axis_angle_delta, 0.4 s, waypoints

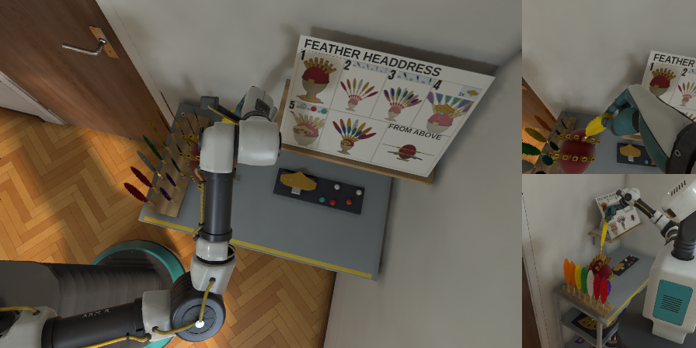R 487 -561 484, 20 42 -88, 91 -42 1, 0, tips 15 39 124, 17 52 126, 6 45 63, -10 43 56, -22 42 50. Base. Camera 140 -614 1171, 28 0 -96, 3 -100 1

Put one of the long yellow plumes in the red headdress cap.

position: -0.1 0.2 -0.8; rotation: -0.09 -0.06 -0.99 0.3; thumb: 0.3 1.2 -0.4; index: 0.2 -1.1 -0.4; middle: 0.0 0.0 0.0; ring: 0.0 0.0 0.0; little: 0.1 0.0 0.0
base: 0.0 0.0 0.0
